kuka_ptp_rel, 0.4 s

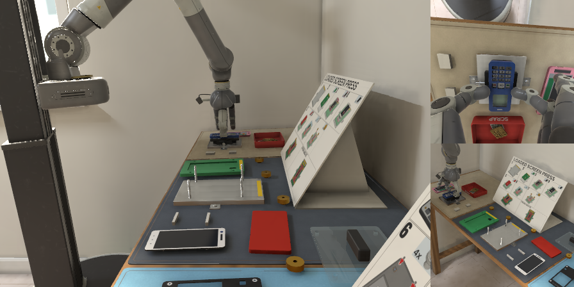R joints 10 44 5 108 -11 32 -78, 574 -38 44, 1 4 -100, 41 91 4, 39, tips 0 -35 158, 30 109 169, 0 27 161, -30 109 169. Torso joints 810. Camera 146 -1203 326, 31 92 -25, 94 -33 -6

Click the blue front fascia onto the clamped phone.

PTP_REL {A1 0.16, A2 0.61, A3 -0.01, A4 -0.50, A5 -0.04, A6 -0.10, A7 -0.11}
GRIP(24.2)
